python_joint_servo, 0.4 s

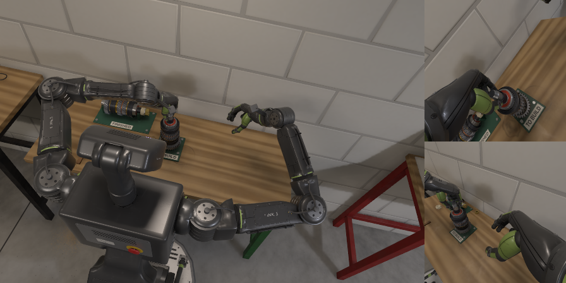R joints 86 72 -62 105 112 -69 23, 448 -242 1062, -16 49 -86, 93 36 2, 46, tips 15 17 124, 24 77 125, 6 77 126, -10 41 66, -21 39 60. L joints 100 29 -85 110 69 -76 61, 474 13 994, 1 -2 -100, -92 39 -1, 8, tips 15 -30 125, 15 -63 126, 7 -43 74, -10 -40 66, -21 -39 59. Torso joints 342. Base. Camera -280 -214 1895, 60 3 -80, 20 -97 12
right.servo_j([1.494, 1.263, -1.076, 1.837, 1.948, -1.196, 0.407])
right.gripper.move(0.046)
right.move_thumb(0.015, 0.017, 0.124)
right.move_index(0.024, 0.077, 0.125)
right.move_middle(0.006, 0.077, 0.126)
right.move_ring(-0.010, 0.041, 0.066)
right.move_little(-0.021, 0.039, 0.060)
left.servo_j([1.747, 0.511, -1.481, 1.923, 1.212, -1.331, 1.068])
left.gripper.move(0.008)
left.move_thumb(0.015, -0.030, 0.125)
left.move_index(0.015, -0.063, 0.126)
left.move_middle(0.007, -0.043, 0.074)
left.move_ring(-0.010, -0.040, 0.066)
left.move_little(-0.021, -0.039, 0.059)
torso.move(0.342)
base.move(0.000, 0.000, 0.000)

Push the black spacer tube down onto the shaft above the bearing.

right.servo_j([1.495, 1.260, -1.077, 1.833, 1.948, -1.198, 0.406])
right.move_thumb(0.015, 0.017, 0.125)
right.move_index(0.023, 0.077, 0.125)
right.move_ring(-0.010, 0.041, 0.065)
right.move_little(-0.021, 0.039, 0.059)
left.servo_j([1.723, 0.511, -1.510, 1.932, 1.185, -1.313, 1.082])
left.gripper.move(0.000)
left.move_thumb(0.015, -0.035, 0.124)
left.move_index(0.015, -0.061, 0.125)
left.move_middle(0.006, -0.043, 0.074)
left.move_ring(-0.010, -0.040, 0.065)
